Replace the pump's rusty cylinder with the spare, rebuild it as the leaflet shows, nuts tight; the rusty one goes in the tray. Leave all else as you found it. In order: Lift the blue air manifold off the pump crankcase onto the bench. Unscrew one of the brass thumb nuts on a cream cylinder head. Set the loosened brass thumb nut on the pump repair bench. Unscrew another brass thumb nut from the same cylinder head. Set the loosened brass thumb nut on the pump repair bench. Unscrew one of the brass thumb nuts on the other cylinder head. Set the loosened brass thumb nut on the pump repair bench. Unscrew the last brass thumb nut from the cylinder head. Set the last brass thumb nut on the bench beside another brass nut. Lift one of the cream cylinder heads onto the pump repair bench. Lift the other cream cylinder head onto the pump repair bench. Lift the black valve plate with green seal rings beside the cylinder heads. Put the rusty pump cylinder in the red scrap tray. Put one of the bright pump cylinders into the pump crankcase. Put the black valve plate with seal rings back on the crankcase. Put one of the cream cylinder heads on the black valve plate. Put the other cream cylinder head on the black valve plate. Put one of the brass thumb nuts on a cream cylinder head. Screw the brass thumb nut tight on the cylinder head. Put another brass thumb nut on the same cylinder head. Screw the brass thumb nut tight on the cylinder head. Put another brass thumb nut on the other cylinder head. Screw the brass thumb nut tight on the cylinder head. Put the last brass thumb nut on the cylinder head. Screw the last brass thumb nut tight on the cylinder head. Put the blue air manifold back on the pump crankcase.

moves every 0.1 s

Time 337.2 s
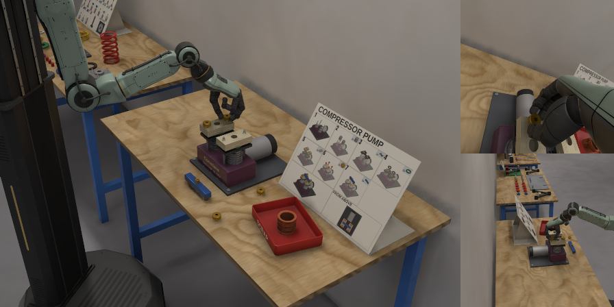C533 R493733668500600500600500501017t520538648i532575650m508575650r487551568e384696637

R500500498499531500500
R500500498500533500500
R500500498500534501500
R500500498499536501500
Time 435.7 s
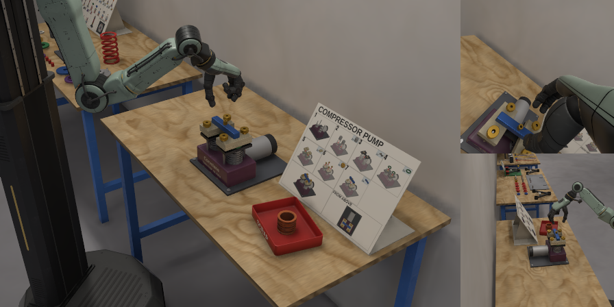C533 R490706649501600501582499557059t519517649i531595650m508595649r487548579e395694633

R498470499t500489500i500510500m500510500
R499482499i500507500
R499492499
hold
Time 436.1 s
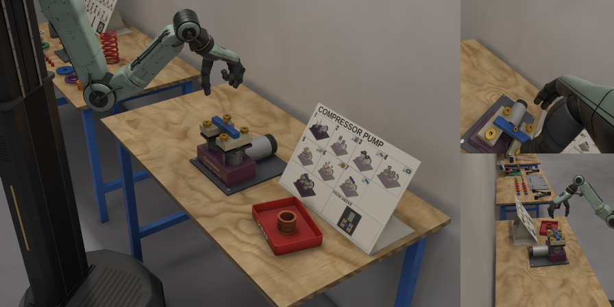C533 R489697649500600500582499557079t519507649i531605650m508605649r487548579e400693633

hold
hold
hold
hold
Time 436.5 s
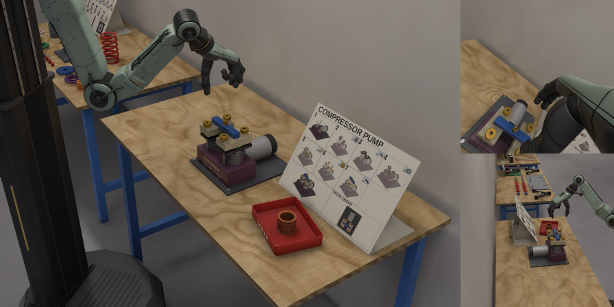C533 R489697649500600501582500557080t519507649i531606650m508605649r487548579e401693632

hold
hold
hold
hold
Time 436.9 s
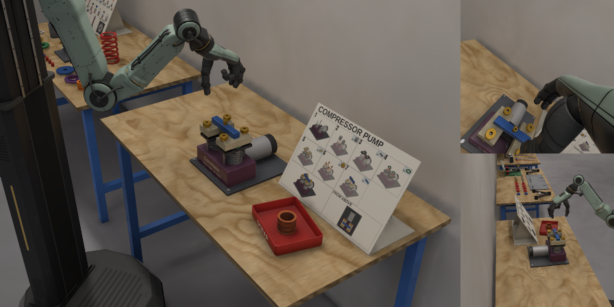C533 R489697649500600501582500557080t519507649i531606650m508605649r487548579e401693632

done
